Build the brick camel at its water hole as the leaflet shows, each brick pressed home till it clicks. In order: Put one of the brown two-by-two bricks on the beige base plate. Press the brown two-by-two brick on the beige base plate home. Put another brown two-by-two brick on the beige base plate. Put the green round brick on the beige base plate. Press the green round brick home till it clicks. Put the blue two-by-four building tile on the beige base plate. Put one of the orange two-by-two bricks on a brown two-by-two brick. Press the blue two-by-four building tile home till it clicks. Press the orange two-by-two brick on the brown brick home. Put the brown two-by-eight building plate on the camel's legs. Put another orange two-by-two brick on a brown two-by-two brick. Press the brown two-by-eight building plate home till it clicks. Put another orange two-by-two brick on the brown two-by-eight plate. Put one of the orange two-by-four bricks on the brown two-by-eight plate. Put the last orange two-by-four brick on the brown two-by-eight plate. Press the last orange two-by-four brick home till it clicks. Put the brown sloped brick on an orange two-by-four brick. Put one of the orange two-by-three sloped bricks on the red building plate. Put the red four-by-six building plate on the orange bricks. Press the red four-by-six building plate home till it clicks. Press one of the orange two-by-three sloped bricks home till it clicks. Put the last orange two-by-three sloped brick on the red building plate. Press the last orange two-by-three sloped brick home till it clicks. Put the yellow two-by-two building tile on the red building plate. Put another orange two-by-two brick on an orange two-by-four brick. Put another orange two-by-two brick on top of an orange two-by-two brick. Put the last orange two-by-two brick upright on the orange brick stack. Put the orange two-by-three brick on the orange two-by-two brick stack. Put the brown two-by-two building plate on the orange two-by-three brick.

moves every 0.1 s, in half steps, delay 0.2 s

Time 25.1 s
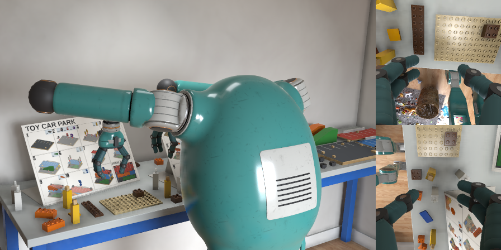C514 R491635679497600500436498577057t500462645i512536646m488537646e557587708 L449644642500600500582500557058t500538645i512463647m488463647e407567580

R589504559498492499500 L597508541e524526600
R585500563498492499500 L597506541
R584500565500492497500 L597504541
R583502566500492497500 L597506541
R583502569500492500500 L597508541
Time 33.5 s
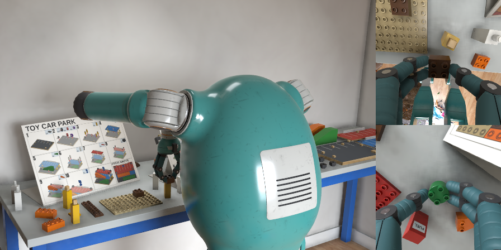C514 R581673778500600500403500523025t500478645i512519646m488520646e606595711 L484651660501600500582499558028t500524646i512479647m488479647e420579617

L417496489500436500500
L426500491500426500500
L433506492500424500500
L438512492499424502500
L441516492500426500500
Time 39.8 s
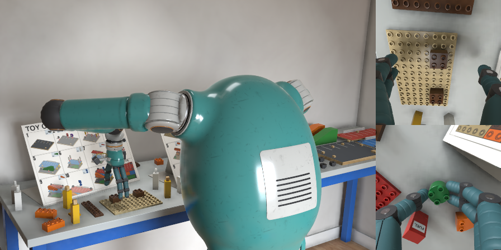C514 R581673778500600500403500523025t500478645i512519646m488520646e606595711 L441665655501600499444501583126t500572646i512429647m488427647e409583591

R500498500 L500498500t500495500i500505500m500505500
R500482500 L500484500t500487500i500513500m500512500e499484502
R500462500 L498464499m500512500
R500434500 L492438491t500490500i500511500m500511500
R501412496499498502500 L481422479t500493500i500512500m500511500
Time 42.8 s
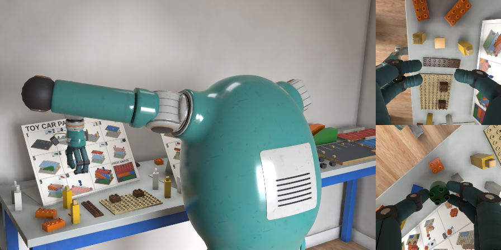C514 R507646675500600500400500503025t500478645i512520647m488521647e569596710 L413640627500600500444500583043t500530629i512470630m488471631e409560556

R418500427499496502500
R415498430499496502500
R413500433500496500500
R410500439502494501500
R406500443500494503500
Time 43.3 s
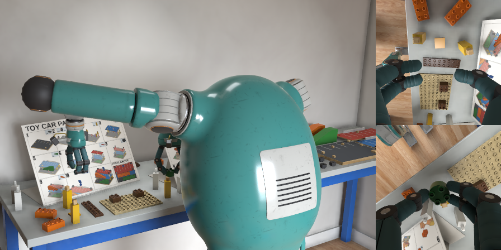C514 R482646652501600500400501499025t500478645i512520647m488521647e541597697 L413640627500600500444500583043t500530629i512470630m488471631e409560556

R403500450
R399506458499498502500t500504499i500496499m500495498
R404522465499496502500
R415544469500496503500
R446570483500496503500
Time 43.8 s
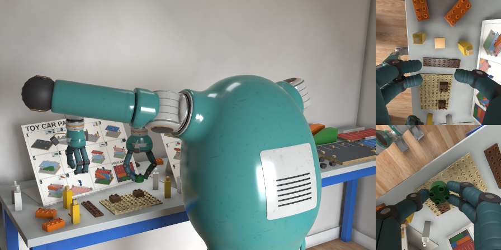C514 R458647640501600500400501495025t500478645i512520647m488521646e521593676 L413640627500600500444500583043t500530629i512470630m488471631e409560556

R477586493e492528464
R494576500
R500550503
R500526500500498500500
hold
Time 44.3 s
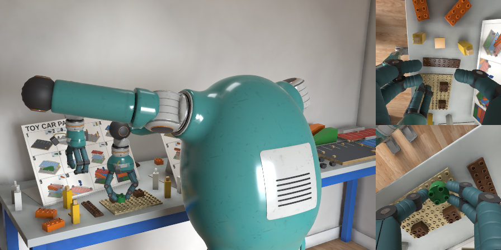C514 R448666637500600500400500493025t500478645i512519647m488520646e517599665 L413640627500600500444500583043t500530629i512470630m488471631e409560556

R500500500
hold
hold
hold
R502502501499498502500t500510497i500493498m500491498
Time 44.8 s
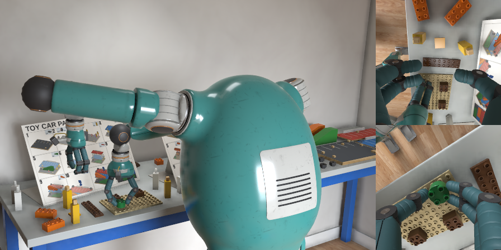C514 R448668637500600500400500492025t500478645i512519647m488520646e517600664 L413640627500600500444500583043t500530629i512470630m488471631e409560556

R503506500497496503500t500518493i500487495m500486495
R503510500t500522491i500484494m500483494
R500510500m500483494
R500508497498500499500i500484494m500482494
R500506497
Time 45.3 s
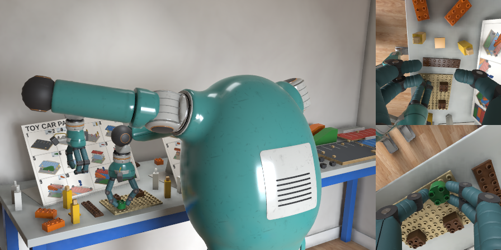C514 R448669637499600499400499490022t500480645i512518646m488520646e518601665 L413640627500600500444500583043t500530629i512470630m488471631e409560556

R500504500
R499502502
R499502502
R502500501
hold
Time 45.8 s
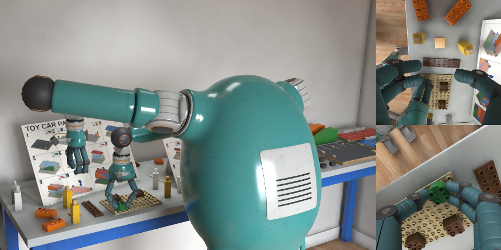C514 R448670637499600498400499490022t500480645i512518646m488520646e518601664 L413640627500600500444500583043t500530629i512470630m488471631e409560556

R503502500
R501506498
R498508499
R500512500500500503500
R500514500
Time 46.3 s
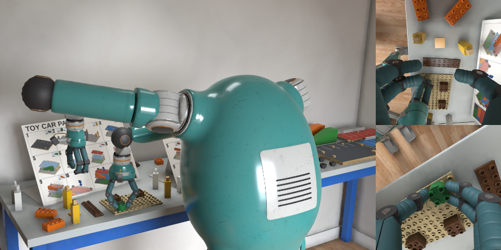C514 R449671637499600498400499490022t500479645i512518646m488519646e518602665 L413640627500600500444500583043t500530629i512470630m488471631e409560556

R500518500499500502500
R500520500499500502500
R502522501
R502524501500500500500
R502524501500500500500
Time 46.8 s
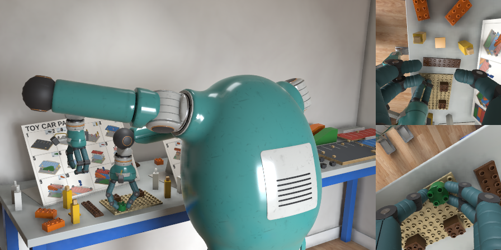C514 R449671637496600498401496490022t500478645i512517645m488518645e519603666 L414640627500600500444500583043t500530629i512470630m488471631e409560556

hold
hold
R499510502500500494500
R497498500501500493500
R497498500501500493500
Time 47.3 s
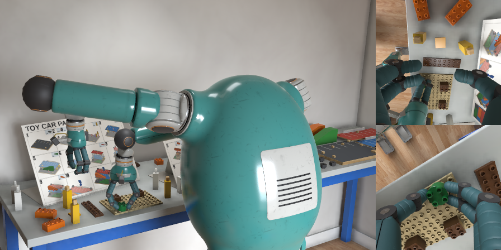C514 R449671637496600498401496490022t500478645i512517645m488518645e519603666 L414640627500600500444500583043t500530629i512470630m488471631e409561556

hold
hold
hold
hold
R497500500
R497500500500498497500
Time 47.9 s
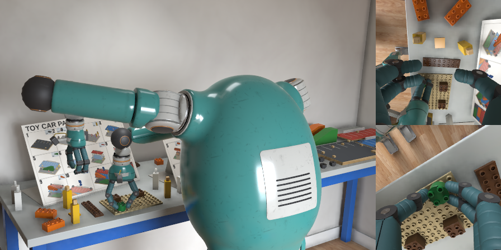C514 R449671637499600498400499490022t500479645i512517646m488519646e518602664 L413640627500600500444500583043t500530629i512470630m488471631e409560556

hold
hold
R500502500
R500502503
R502502501
Ri500484494m500482493
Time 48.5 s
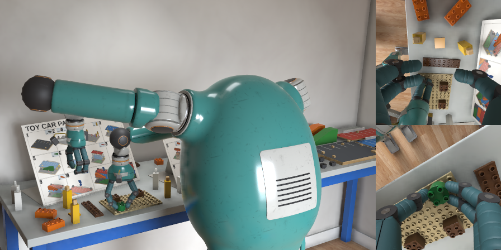C514 R448671637501600498401500489022t500479645i512518646m488519646e517602663 L413640627500600500444500583043t500530629i512470630m488471631e409560556

R501506498
R501510498499500502500
R501512498499500504500
R503514500499500504500
hold
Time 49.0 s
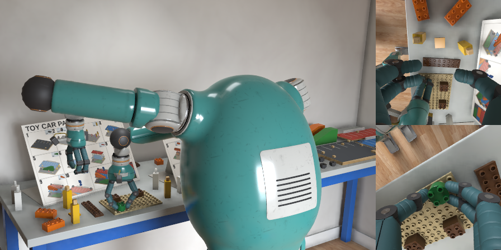C514 R448672637499600498401499489022t500479645i512517645m488519646e518602664 L413640627500600500444500583043t500530629i512470630m488471631e409560556

hold
R500508500500500497500t500515495i500488496m500486496
R498504499500500494500t500505499i500496499m500495499
R498504499501500496500t500499500i500501500m500501500
R501502498t500498500i500502500m500502500
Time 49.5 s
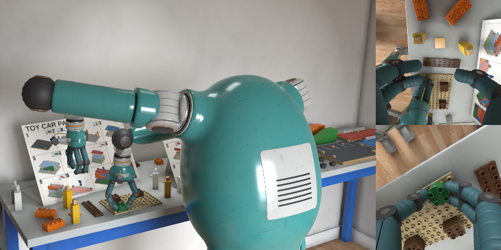C514 R448672637500600497401499489023t500478645i512518646m488519646e518602664 L413640627500600500444500583043t500530629i512470630m488471631e409561556

R501492498t500498499i500504500m500503500
R500476500t500497500i500504500m500504500
R499458502t500487500i500514500m500513500
R500452500503500500500t500486501i500515501m500515501
R500458500t500490500m500512500
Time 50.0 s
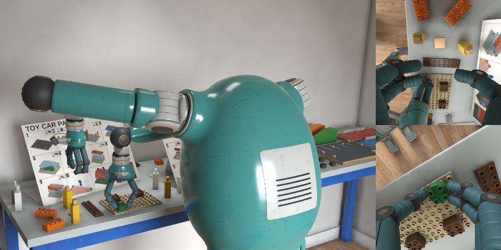C514 R448667637500600498401500489035t500472645i512524646m488525646e517600665 L413640627500600500444500583043t500530629i512470630m488471631e409560556

R500470500503500500500i500507500
R500486500t500499500i500503500
R500496500
hold
hold
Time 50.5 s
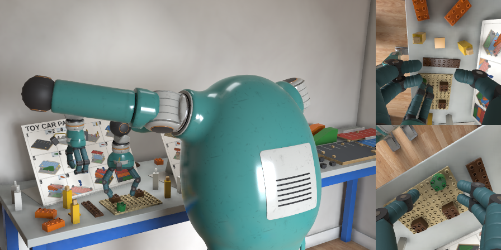C514 R448660637500600500401500489057t500462645i512536646m488537646e517597666 L413640627500600500444500583043t500530629i512470630m488471631e409560556

hold
R500502500t500508500i500492500m500492500
R500504500t500512500i500488500m500488500
R503506500t500512500i500488500m500488500
R506508500t500512500i500488500m500488500e503498508
R507510501t500512500i500488500m500488500
R507510501t500503500i500498500m500498500
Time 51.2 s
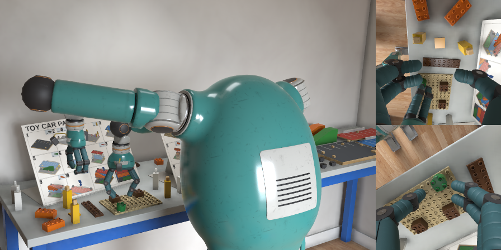C514 R449661637500600500401500489028t500477646i512522647m488523647e517597667 L413640627500600500444500583043t500530629i512470630m488471631e409560556

R507510501t500510497i500492498m500492498
R507510501t500501500i500499500m500498500
R506510500t500509497i500493498m500493498
R504510501t500499501i500499501m500499501
R504508501t500504499i500497499m500497499
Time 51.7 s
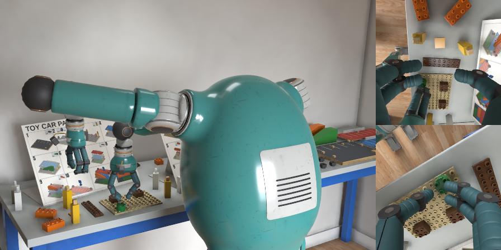C514 R451664637500600500401500489011t500486644i512515646m488515645e518598668 L413640627500600500444500583043t500530629i512470630m488471631e409560556

Rt500509497i500492498m500493498
R500504500t500500501i500499500m500499500
R500506500t500495502i500502501m500502501
R500508500i500505502m500504502
R500508500
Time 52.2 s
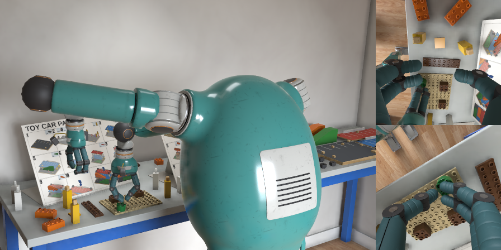C514 R451666637500600500401500489009t500486645i512513646m488513646e519599668 L413640627500600500444500583043t500530629i512470630m488471631e409560556

R500508500
R500508500
R502508501
R503510500
R503512500
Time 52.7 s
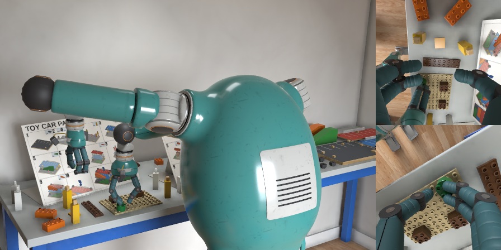C514 R451667637500600500401500489013t500484645i512514646m488515646e519600668 L413640627500600500444500583043t500530629i512470630m488471631e409560556

R503516500
R504518501
R506520502i500502503
R507522501
R507524501i500503503
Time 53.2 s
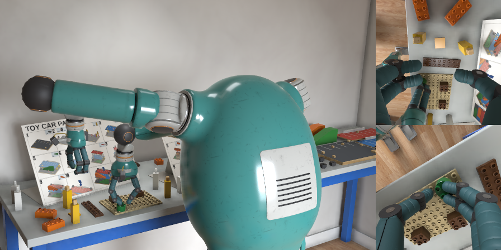C514 R451668637499600500401498489013t500484645i512514644m488515646e519601668 L413640627500600500444500583043t500530629i512470630m488471631e409560556

Ri500503504
R509522502
R507508501i500504505
R506494500
R503488500i500503504
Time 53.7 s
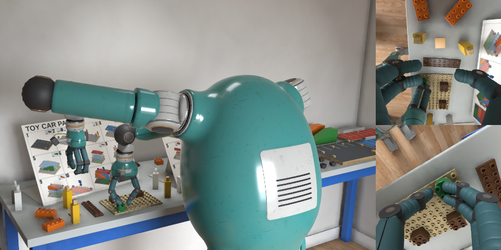C514 R451667637499600500401499489014t500484645i512515646m488515647e519601668 L413640627500600500444500583043t500530629i512470630m488471631e409561556

R500484500
R500488500i500499499
Ri500498498
hold
Ri500499498
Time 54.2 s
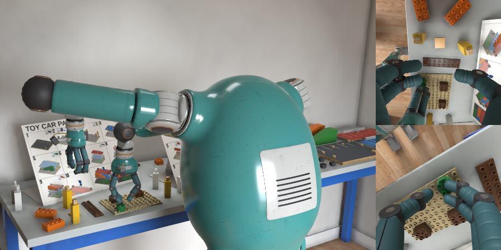C514 R451665637500600500401500489014t500484645i512515647m488515647e519599669 L413640627500600500444500583043t500530629i512470630m488471631e409560556

Ri500499499
R500504500
R502506501
R502508501
R500510500
R501510498
R501510498
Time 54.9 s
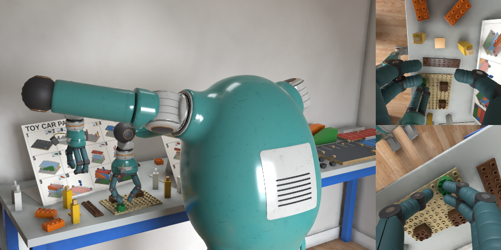C514 R451666637500600500401500489014t500484645i512515647m488515647e519600668 L413640627500600500444500583043t500530629i512470630m488471631e409560556

R500510500
R502512501
R504516501
R504518501i500501501
R506522500i500502501
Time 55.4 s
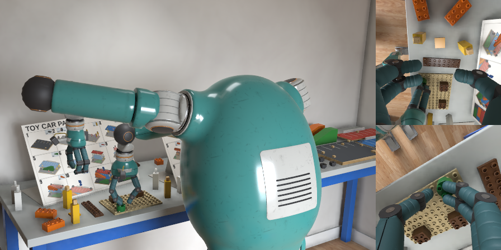C514 R451667637499600500401499489013t500484645i512514646m488514646e519601668 L413640627500600500444500583043t500530629i512470630m488471631e409560556

R507524501i500502502m500502502
R507528501m500503502
R509532502i500503503m500504503
R510534501i500504503
R511538502i500505504m500505504
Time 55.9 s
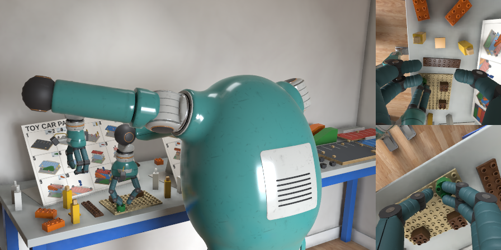C514 R451668637497600500401497489011t500484645i512513644m488512644e520601668 L413640627500600500444500583043t500530629i512470630m488471631e409561556

Rm500506505
R511534502i500507505m500507505
R510516501i500507506m500508506
R507496501i500508506
R503488500m500507505
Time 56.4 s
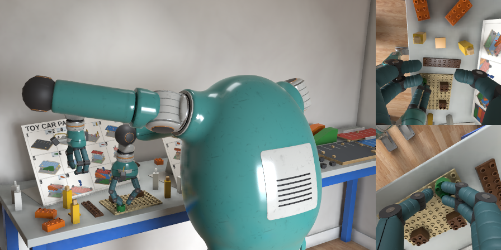C514 R451668637497600500401497489012t500484645i512513645m488513645e520601669 L414640627500600500444500583043t500530629i512470630m488471631e409561556

R500486500m500506503
Ri500500499m500499498
R500496500i500496497m500496497
Rm500495497
Ri500497498
